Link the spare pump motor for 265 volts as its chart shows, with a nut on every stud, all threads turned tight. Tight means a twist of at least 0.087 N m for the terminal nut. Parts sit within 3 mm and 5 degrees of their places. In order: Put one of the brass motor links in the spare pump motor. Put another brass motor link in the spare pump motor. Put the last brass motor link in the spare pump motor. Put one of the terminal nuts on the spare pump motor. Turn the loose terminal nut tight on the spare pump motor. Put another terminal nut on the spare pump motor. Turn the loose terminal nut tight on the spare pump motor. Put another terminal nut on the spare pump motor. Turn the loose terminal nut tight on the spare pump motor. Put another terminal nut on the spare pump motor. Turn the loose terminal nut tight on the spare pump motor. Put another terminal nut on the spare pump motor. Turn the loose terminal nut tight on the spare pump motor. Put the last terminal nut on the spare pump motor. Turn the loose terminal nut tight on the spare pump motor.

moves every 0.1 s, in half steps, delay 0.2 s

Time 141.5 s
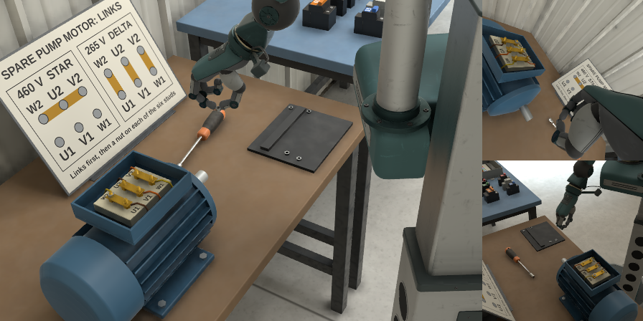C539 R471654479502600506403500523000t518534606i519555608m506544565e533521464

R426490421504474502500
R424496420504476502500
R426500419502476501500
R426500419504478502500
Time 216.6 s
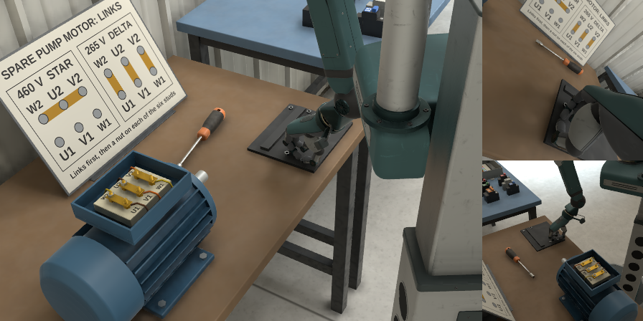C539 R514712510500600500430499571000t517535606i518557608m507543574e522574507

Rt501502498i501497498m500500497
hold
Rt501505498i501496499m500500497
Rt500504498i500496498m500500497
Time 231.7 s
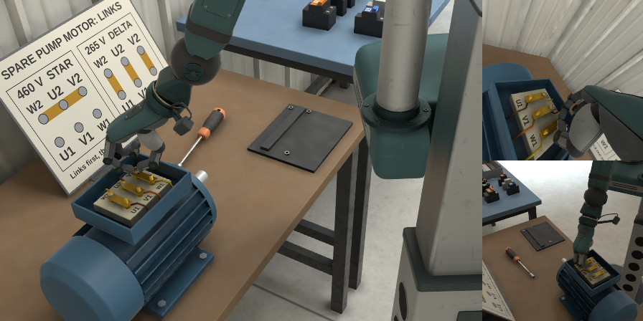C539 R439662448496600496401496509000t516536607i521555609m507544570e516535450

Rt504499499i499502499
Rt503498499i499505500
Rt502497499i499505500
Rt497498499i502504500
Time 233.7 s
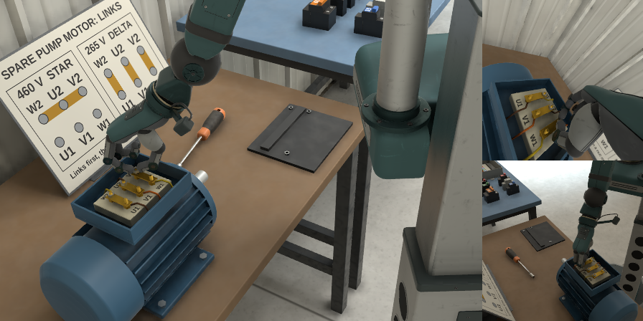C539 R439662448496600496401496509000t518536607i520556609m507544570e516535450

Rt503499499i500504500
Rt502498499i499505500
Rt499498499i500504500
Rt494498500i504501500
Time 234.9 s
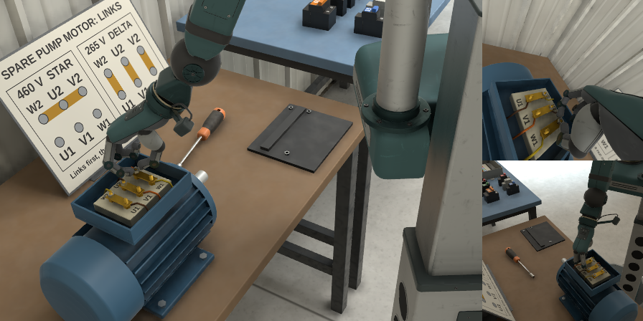C539 R439662448496600496400496509000t511537606i526554608m507544570e515535450

Rt507507496i496494496
Rt506507496i496494496
Rt506508495i496494496
Rt506508495
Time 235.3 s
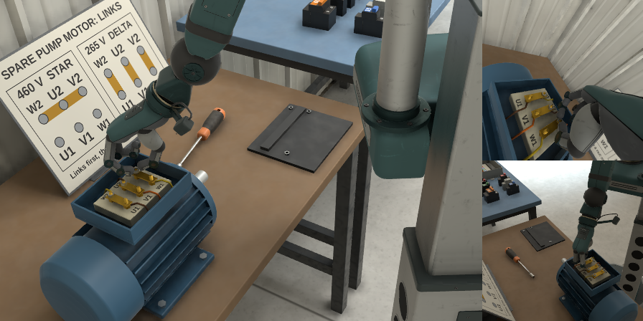C539 R439662448496600496401496509000t514536607i525554609m507544570e516535450

Rt506508495i498493496
hold
hold
Rt503499499i498502500
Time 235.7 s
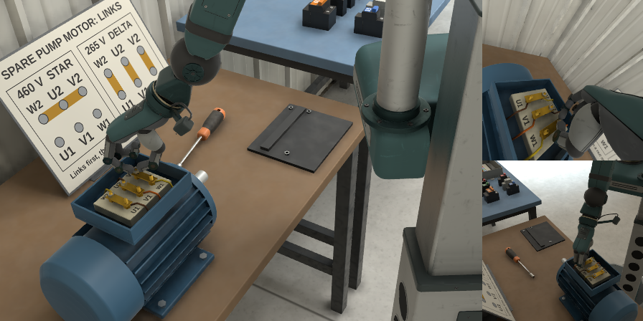C539 R439662448496600496401496509000t517536607i521555609m507544570e516535450

Rt503498499i498505500
Rt501498499
Rt496498500i502504500
Rt491500500i507500499
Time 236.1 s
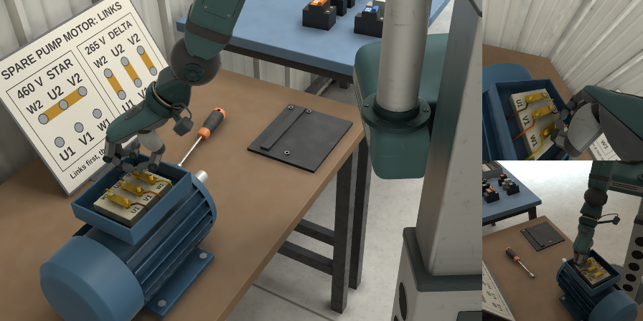C539 R439662448496600496400496509000t521535606i519557609m507544570e516535450

Rt489501500i509497499
R500500500t492502500i507496500
Rt498504499i502494499
Rt503507499i497492498
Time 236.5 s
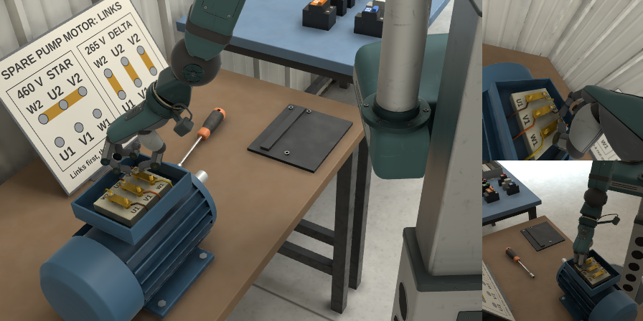C539 R439662448496600496400496509003t513534606i524559608m507544570e515535450

Rt506509498i495491497
Rt506507498
Rt506507497
Rt506507496i496494496
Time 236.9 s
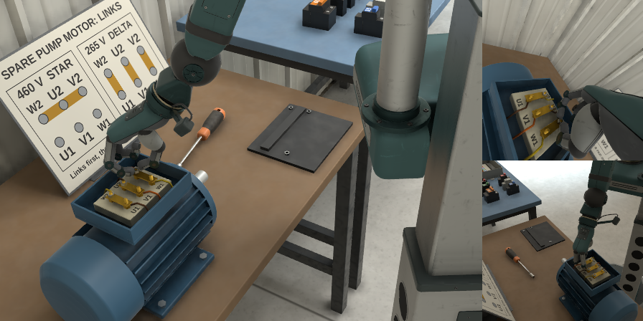C539 R439662448496600496400496509000t511537606i526554608m507544570e515535450

Rt506507496
Rt506507496
Rt506508495i496493495
Rt506508495
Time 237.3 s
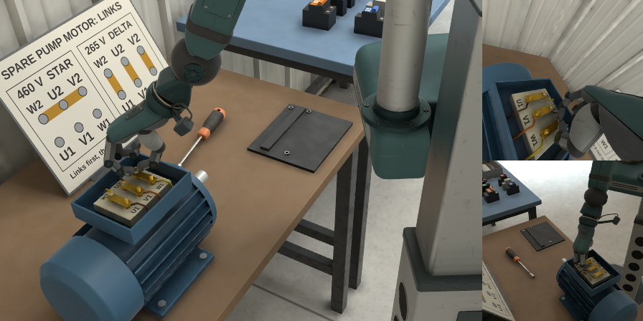C539 R439662448496600496401496509000t514536607i524555609m507544570e516535450

hold
Ri500492496
Rt502500499i500501500
Rt502499499i499504500
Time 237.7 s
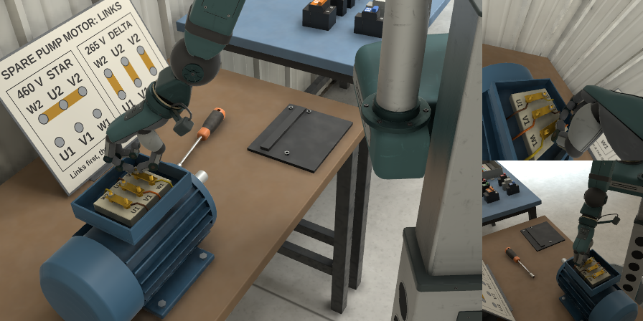C539 R439662448496600496401496509000t519535607i519556609m507544570e515535450

Rt502498499i500505500
Rt498498500i501504500
Rt493499500i505501500
Rt490501500i509498500
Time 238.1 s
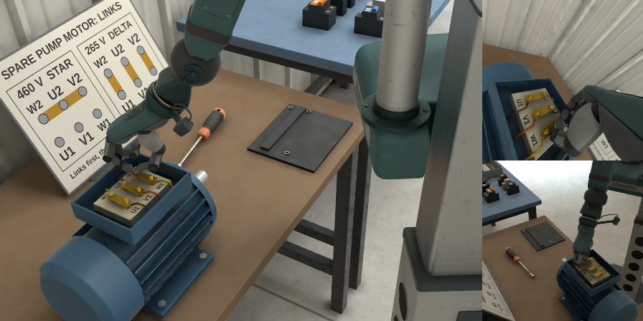C539 R439662448496600496400496509002t521535606i518558609m507544570e515535450

Rt490502500i509497500
Rt495503500i504495499
Rt501506499i498493498
Rt505509497i494491496
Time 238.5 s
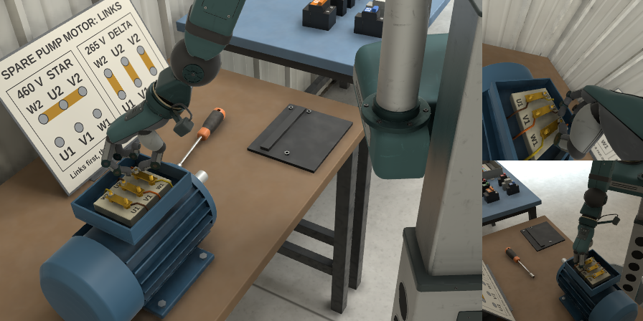C539 R439662448496600496400496509002t512534606i526558609m507544570e515535450

Rt507507498i495492497
hold
hold
Rt506507496i497494496
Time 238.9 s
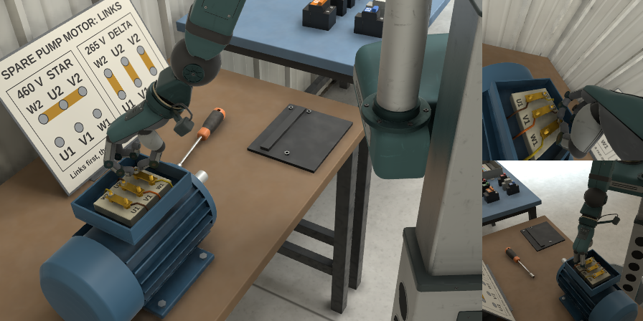C539 R439662448496600496401496509000t511537606i525554609m507544570e515535450

hold
Rt506508495i496494495
Rt506508495
Rt506508495
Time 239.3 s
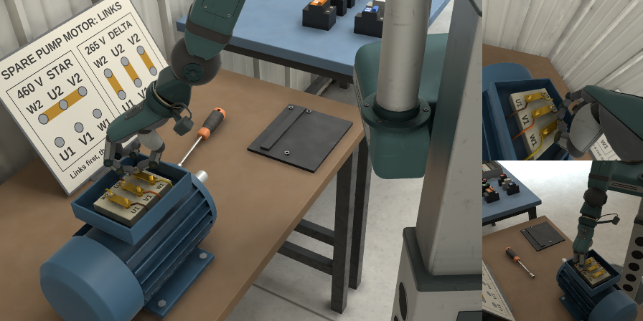C539 R439662448496600496401496509000t515536607i523554609m507544570e515535450

Ri499492496
Rt503500499i499500500
Rt503499499i499503500
Rt503498499i499505500
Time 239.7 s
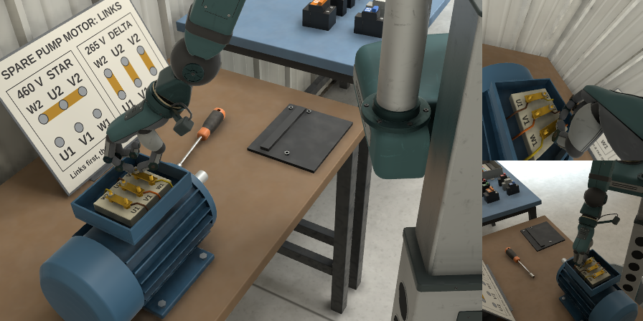C539 R439662448496600496401496509000t518536607i519556609m507544570e516535450

Rt500498499i500505500
Rt495498500i504502500
Rt491500500i508499500
Rt489501501i509497500
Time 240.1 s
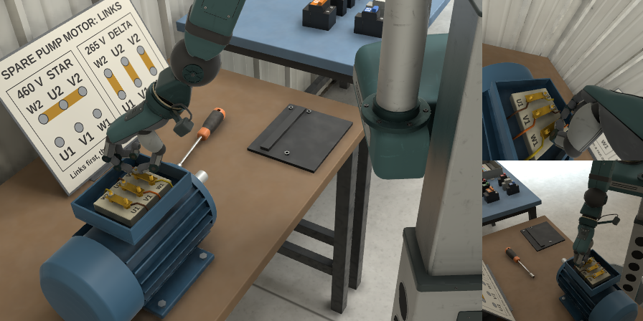C539 R439662448496600496400496509003t521534606i518560609m507544570e515535450

Rt493503500i506496499
Rt499505499i501494498
Rt504508498i496491497
Rt506509497i494490497
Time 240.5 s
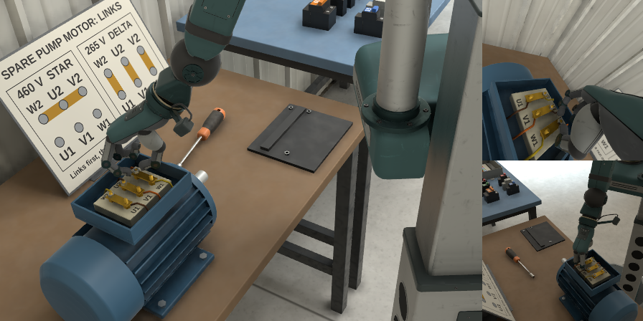C539 R439662448496600496400496509001t510534606i527558609m507544570e515535450

R500500500t507507498i496494498
Ri496494497
hold
Rt506507496i496494496
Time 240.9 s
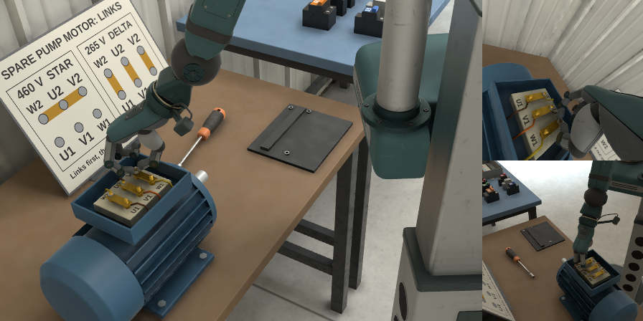C539 R439662448496600496401496509000t512537607i525554609m507544570e515535450

Rt506507495
Rt506508495
Rt506508495i498493495
Ri499493496
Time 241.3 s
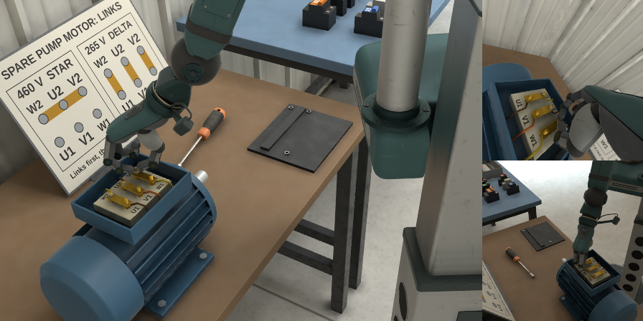C539 R439662448496600496401496509000t516536607i522555609m507544570e516535450

hold
Rt503499499i499502500
Rt503498499i498505500
hold
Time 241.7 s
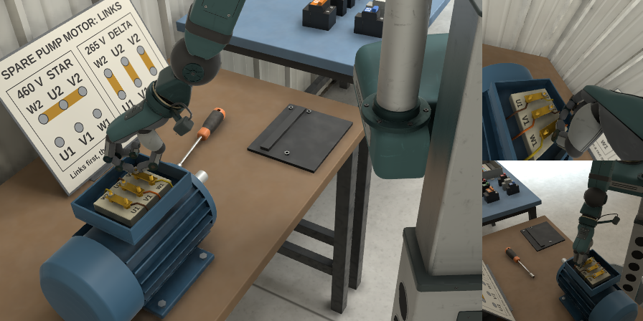C539 R439662448496600496401496509000t518535607i520556609m507544570e516535450

Rt497498500i501504500
Rt492499500i506500500
R500500500t489501500i509498500
Rt491502500i508496500
